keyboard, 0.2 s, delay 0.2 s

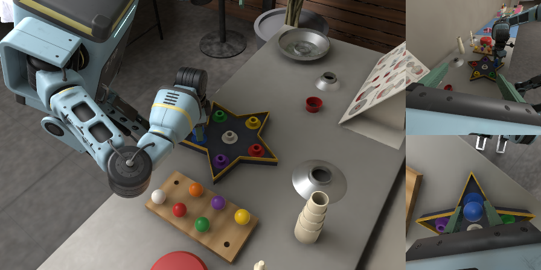R -73 777 680, 0 100 0, -16 0 99, 48. L 141 509 984, -11 35 -93, -92 32 23, 110. Base. Camera 838, -6 76 65, 100 8 0

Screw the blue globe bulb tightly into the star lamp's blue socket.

R> q23
